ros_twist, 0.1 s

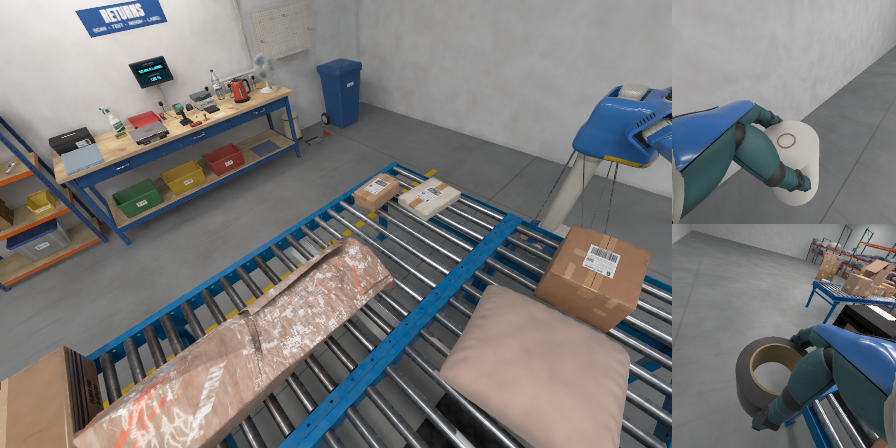R 563 -244 1246, 28 31 -91, 74 -67 0, 96, tips 15 -14 121, 21 111 120, 4 107 125. L 524 418 1322, 51 -15 -85, -40 -91 -8, 88, tips 15 0 125, 21 -108 123, 4 -98 126. Base. Camera 61 -2093 2012, -59 42 -69, 66 75 -10

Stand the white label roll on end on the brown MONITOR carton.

right_twist: {linear: {x: 0.000, y: 0.000, z: 0.000}, angular: {x: 0.00, y: 0.00, z: 0.00}}
right_gripper: {position: 0.094}
right_thumb: {thumb_x: 0.000, thumb_y: 0.000, thumb_z: 0.000}
right_index: {index_x: 0.000, index_y: 0.000, index_z: 0.000}
right_middle: {middle_x: 0.000, middle_y: 0.000, middle_z: 0.000}
left_twist: {linear: {x: 0.000, y: 0.000, z: 0.000}, angular: {x: 0.00, y: 0.00, z: 0.00}}
left_gripper: {position: 0.073}
left_thumb: {thumb_x: 0.000, thumb_y: 0.000, thumb_z: 0.000}
left_index: {index_x: 0.000, index_y: 0.000, index_z: 0.000}
left_middle: {middle_x: 0.000, middle_y: 0.000, middle_z: 0.000}
cmd_vel: {linear: {x: 0.299, y: -0.008}, angular: {z: -0.01}}
